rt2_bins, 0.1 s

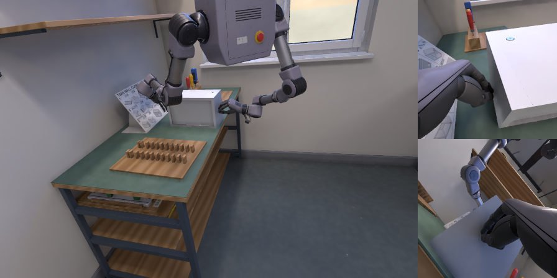R 275 -38 895, 70 63 -34, 1 47 88, 0, tips 13 37 124, 20 46 123, 5 46 123, -11 48 120, -29 53 109. L 528 197 903, -35 -33 -88, -79 61 9, 0, tips 15 -41 124, 21 -52 126, 5 -50 125, -11 -51 122, -29 -52 110. Base. Camera -891 624 1417, 80 -38 -47, -48 -87 -11

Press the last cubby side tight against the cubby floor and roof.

0 124 125 128 128 128 128 255 128 128 128 128 128 128 128 128 128 128 128 128 128 128 128 131 131 128 128 128 128 255 128 128 128 128 128 128 128 128 128 128 128 128 128 128 128 128 128 128
